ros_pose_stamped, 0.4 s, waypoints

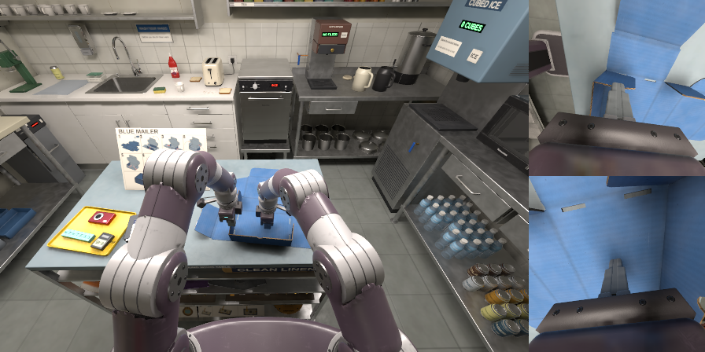R 517 -14 895, 2 0 -100, -100 9 -2, 0. L 479 124 973, 2 0 -100, 100 -7 2, 0. Base. Head 0 43. Camera 22 0 1649, 73 0 -69, 0 -100 0
right_pose: {position: {x: 0.5169, y: -0.0136, z: 0.8948}, orientation: {x: -0.675, y: 0.738, z: -0.005, w: 0.006}}
right_gripper: {position: 0.0000}
left_pose: {position: {x: 0.4792, y: 0.1241, z: 0.9725}, orientation: {x: 0.733, y: 0.680, z: 0.007, w: 0.005}}
left_gripper: {position: 0.0000}
base: {forward: 0.0000, left: 0.0000, turn_left: 0.000}
head: {pan: 0.000, tilt: 0.758}

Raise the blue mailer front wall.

right_pose: {position: {x: 0.5148, y: -0.0150, z: 0.8852}, orientation: {x: -0.676, y: 0.737, z: -0.002, w: 0.002}}
left_pose: {position: {x: 0.5047, y: 0.1233, z: 0.9920}, orientation: {x: 0.733, y: 0.680, z: 0.016, w: 0.017}}
